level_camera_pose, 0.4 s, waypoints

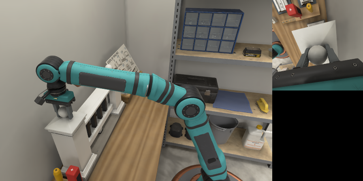R -320 521 610, 0 100 0, -97 0 25, 47. Base. Camera 1637, -1 54 84, 100 1 0
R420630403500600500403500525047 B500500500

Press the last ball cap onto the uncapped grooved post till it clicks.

R420633402500600500403500525037
